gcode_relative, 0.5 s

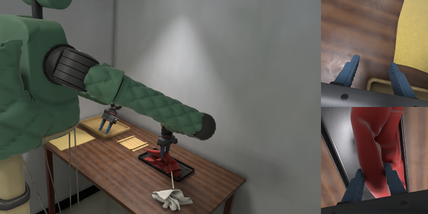R 735 -160 82, 0 0 -100, -100 -1 0, 37. L 637 327 85, -54 -1 -84, -4 100 2, 55. Base. Camera -443 -1088 957, 71 60 -35, 67 -74 9

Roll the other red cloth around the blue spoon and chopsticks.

T1 G91 G1 X20.7 Y-0.4 Z-3.9 A0.0 B0.0 C0.0 S35.5
